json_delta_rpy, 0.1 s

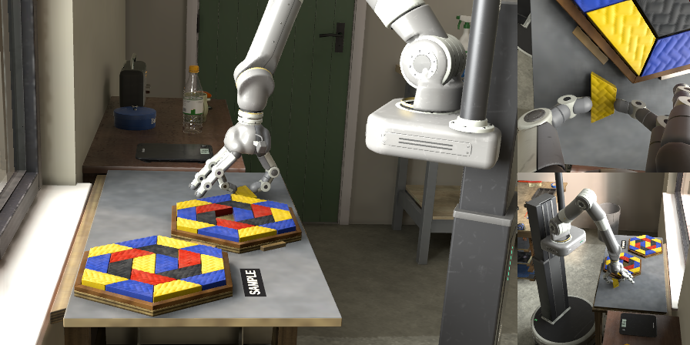R 479 69 866, 4 3 -100, 76 65 5, 34, tips 0 -31 158, 30 118 163, 0 26 160, -30 118 162. Base. Camera -270 1809 1465, 36 -89 -28, -92 -39 5

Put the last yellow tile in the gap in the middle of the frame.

{"arm": {"position": {"x": 0.0, "y": 0.1, "z": 3.4}, "grip": 0.19, "ring": {"ring_x": 0.0, "ring_y": -0.9, "ring_z": 0.7}}}
